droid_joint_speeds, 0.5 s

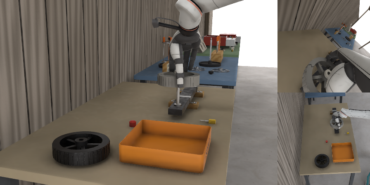R joints 14 40 64 -48 59 42, 802 -256 148, 0 0 -100, 56 -83 1, 136, tips 21 -15 174, 30 154 173, 6 150 178, -18 148 173, -39 146 146. Torso joints 491. Camera 269 808 382, 54 -81 -24, -83 -55 0

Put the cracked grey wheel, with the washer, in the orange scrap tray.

[-0.10, -0.27, 0.37, 0.05, -0.16, 0.01, 0.04, 0.000, 0.000, 0.000, 0.000, 0.000, 0.000, 0.000, 0.000, 0.000, 0.000, 0.000, 0.000, 0.000, 0.000, 0.000, 0.000]
